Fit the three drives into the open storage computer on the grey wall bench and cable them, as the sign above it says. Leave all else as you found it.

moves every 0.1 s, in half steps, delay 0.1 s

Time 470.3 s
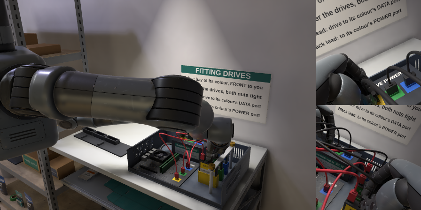C520 R545627457476595522553494584001t517540623i525559624m506557624r486543557e509539357 L525630515530595489439510421001t517463622i524444625m506445624r487458557e406599498

R497534495496514502500 L497530500499514504500
R494536495497508503500t508545470i498477489m500478487 L497534500497508503500
R494540495497498503500 L497536500499498504500
R497540495 L498536499498496506500
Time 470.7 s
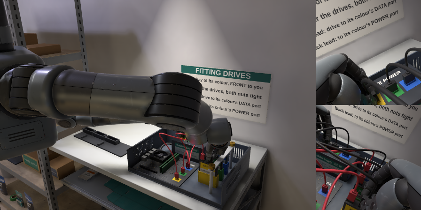C520 R545628457478595523557493582001t517540623i525559624m506557624r486543557e509538358 L525630515531594488436512424001t517463622i524444625m506445624r487458557e405599500

hold
R498538496496498505500 L497534500498498506500
R497534497
hold
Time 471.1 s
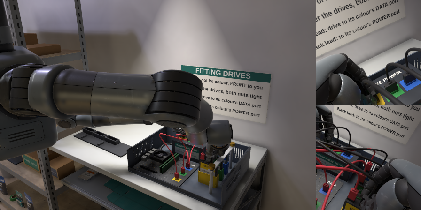C520 R545628457478595523555493583001t516540623i525559624m506557624r486543557e510537359 L525631515531594489437512423001t517463622i524444625m506445624r487458557e405599499

R497534497495500503500
L496530502
hold
R497532497
R498522499 L499518502
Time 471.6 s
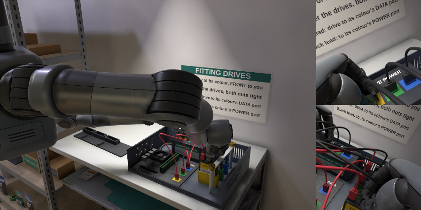C520 R545628457478595523556493583001t516540623i525559624m506558624r486543557e510537359 L525631515531594489437512423001t517463622i524444625m506445624r487458557e405599499

R500510500 L500508503
R502502501 L500500503
R502494501 L500492503t508456472i498525487r500499499
L502492501
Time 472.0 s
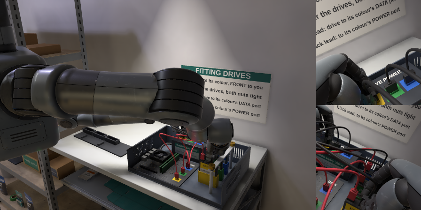C520 R545628457476595521556495583001t516540623i525559624m506557624r486543557e510536359 L525631515529595488437510423002t517463622i524445625m506446624r487458557e406599499

R500494500 L500492500
hold
hold
R500498500t504525489i499488496m500487494 L500496500t504475489i499513494m500512493
Rt500501500i500499500m500499500 L500498500t501500500i500501500m500501500
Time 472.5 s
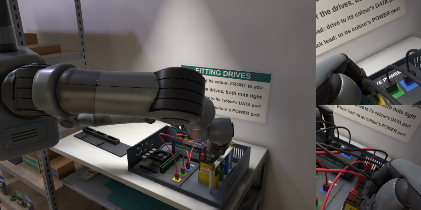C520 R545628457476595521555496583001t516540623i525559624m506558624r486543557e510536359 L526631516528595488437509423002t516463622i524445625m506446624r486457556e406599499

R500500500t500499500i500501500m500501500 Lt500501500i500499500m500499500
R501498498t500499500i500502500m500502500 L497496500t500501500i500498500m500498500
R508486491t500500499m500502499 L486484507t500500499i500498499m500498499
R516470485t500499499i500503500m500503500 L475472513500500503500t500501500i500497500m500497500
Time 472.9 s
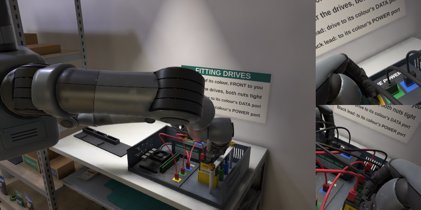C520 R545628457476595521555495583006t516537624i525561624m506559625r486543557e510536359 L526630516529595488437510423007t516466623i524443625m506444625r486457556e406599499

R519454482497502500500t500492500i501506500m500505500r500499504 L457464516502498510500t500506500i501493500m500492500r500502504
R516440482494506498500i500505500m500504500r500499505 L441466513507496517500t500505500r500503506
R514424481493510496500i500502500r500499505 L428472509512496526500t500504500r500502508e479496521
R508414478490514494500i500499500r500499505 L421476506514494533500
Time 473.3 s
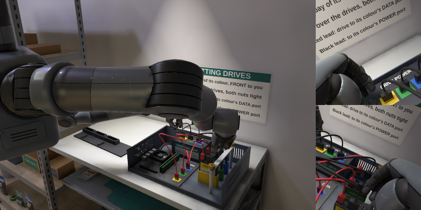C520 R549618454478595520557496582017t516531623i525566624m506564625r487542560e508531355 L517623519523597491438508422017t516470623i525437625m506437624r487459559e402599502

R507408480488516492500r500499504 L415474503512496532500t500500501r500500505
R507408480490514494500r500499504 L408474502511498528500
R507408480488514495500 L403474499507504522500
R506414481488514495500 L400472496504510514500
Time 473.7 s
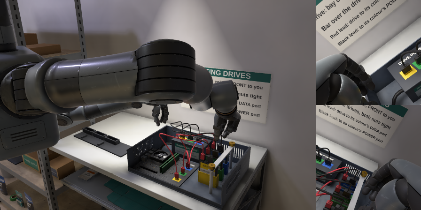C520 R552599449484598515565499576019t516529623i525565624m506564624r487541565e504522348 L499617520503600501439502421020t516471623i525435625m506435624r487460566e396599506

R505430485491512495500 L400470493499514504500e417508513
R504450490493508496500 L404472491496516499500
R502472494 L420476492496516499500
L443482493497512497500
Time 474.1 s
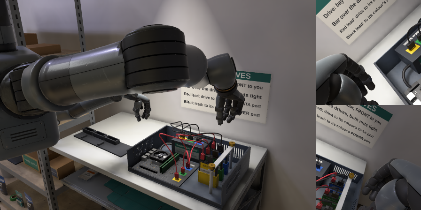C520 R553584445489599509572502569019t516529623i525565624m506564624r487541566e501517345 L478611519499600501432500427019t516471624i525435625m506435624r487460567e379601508

L470492495
L491498498499502502500
hold
hold
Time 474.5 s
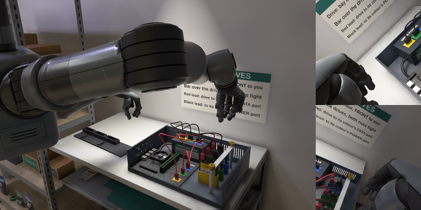C520 R553583445489599508572502569019t516529623i525565624m506564624r487541566e501516345 L470608518500600500428500431019t516471624i525435625m506435624r487460567e371601508

hold
hold
hold
hold
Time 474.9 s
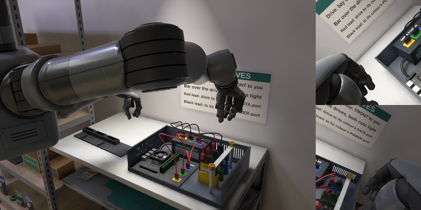C520 R553583445489599508572502569019t516529623i525565624m506564624r487541566e501516345 L470608518500600500428500431019t516471624i525435625m506435624r487460567e372601508

hold
hold
hold
hold
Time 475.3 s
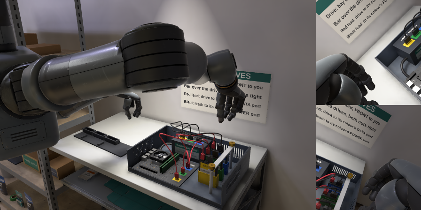C520 R553583445489599508572502569019t516529623i525565624m506564624r487541566e501516345 L470608518500600500428500431019t516471624i525435625m506435624r487460567e372601508

done
